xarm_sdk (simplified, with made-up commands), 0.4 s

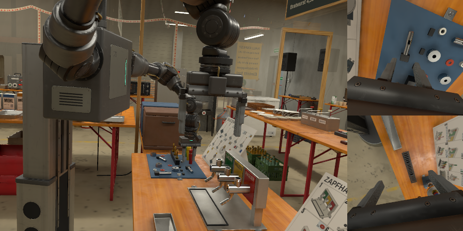R 437 -360 1170, 0 0 -100, 99 17 0, 110. L 377 536 833, 0 0 -100, -94 -34 0, 42. Base. Camera 409 -989 1287, -8 99 -15, 99 9 7
right.set_servo_cartesian([436.5, -360.3, 1169.9, -180.0, -0.2, 99.8])
right.set_gripper_position(850)
left.set_servo_cartesian([376.9, 536.0, 832.5, -179.9, 0.1, -70.1])
left.set_gripper_position(328)
base.move(0.0, 0.0, 0.0)

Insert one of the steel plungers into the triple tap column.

right.set_servo_cartesian([436.7, -360.2, 1169.9, -180.0, -0.2, 99.8])
left.set_servo_cartesian([377.5, 537.5, 793.6, -180.0, 0.2, -71.0])
